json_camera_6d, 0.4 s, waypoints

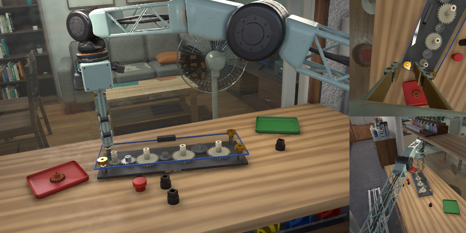R -216 59 1026, 7 93 36, 31 33 -89, 44. Base. Camera 495, -7 -93 -36
{"arm": {"position": [-0.216, 0.059, 1.026], "rotation": [0.947, -0.180, 0.266, 0.312, 0.326, -0.892], "gripper": 0.044}, "base": [0.000, 0.000, 0.000]}

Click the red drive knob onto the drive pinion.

{"arm": {"position": [-0.176, 0.069, 0.959], "rotation": [0.723, -0.300, 0.622, 0.687, 0.219, -0.693], "gripper": 0.055}, "base": [0.000, 0.000, 0.000]}
